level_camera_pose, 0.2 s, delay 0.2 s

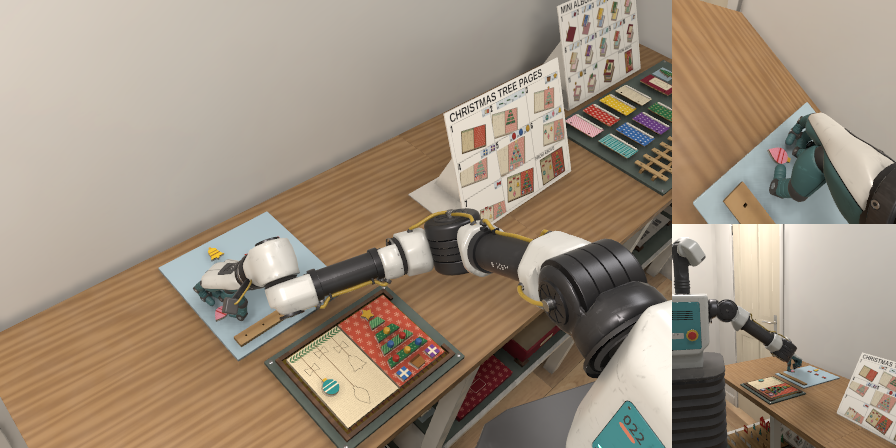R -131 994 734, 1 100 0, -88 1 47, 19, tips 17 23 107, 17 71 108, 6 44 74, -10 41 65, -22 39 59. Base. Camera 1008, 6 71 70, 100 -9 0
R467748433501600500412501547019t500500500i500500500m500500500r500500500l500500500 B500500500

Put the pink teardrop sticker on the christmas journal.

R469743436500600500412500547020t499500500i500501500r500500501
